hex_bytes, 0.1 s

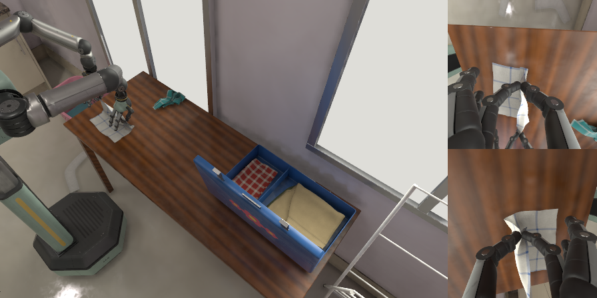R -540 1368 1221, -10 99 -11, -66 -14 -73, 0, tips 0 -11 145, 23 78 145, 0 5 147, -23 78 145. L -712 1347 1373, -3 99 -15, 66 13 74, 0, tips 0 6 146, 23 -78 145, 0 -9 148, -23 -78 145. Base. Camera 1452, 0 80 60, 100 0 0

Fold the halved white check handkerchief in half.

80783A83A800800800FFF8008008008008008008008008008008008007FE7B3847800800800FFF800800800800800800800800800800800800800800800
